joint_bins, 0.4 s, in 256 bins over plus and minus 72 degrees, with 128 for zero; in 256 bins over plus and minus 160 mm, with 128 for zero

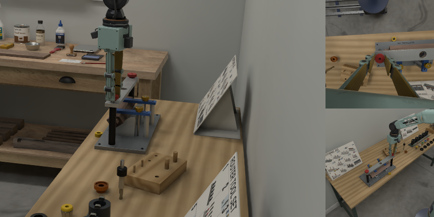R joints 19 23 100 0 57 -165, 707 -235 1064, 0 0 -100, 56 83 0, 38. Torso joints 13. Camera 386 -1909 1558, 28 91 -30, 96 -27 6

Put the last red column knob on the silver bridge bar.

128 128 128 128 128 142 42 128
